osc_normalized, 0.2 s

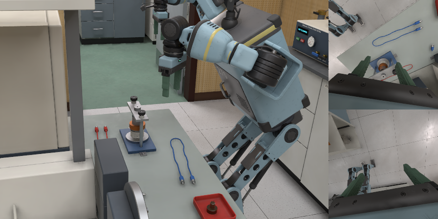R 305 -421 215, 0 0 -100, 0 -100 0, 110. L 486 323 220, 1 0 -100, 72 70 1, 70. Base. Camera 901 1500 716, -29 -86 -42, -95 30 4

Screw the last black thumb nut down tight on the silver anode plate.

done
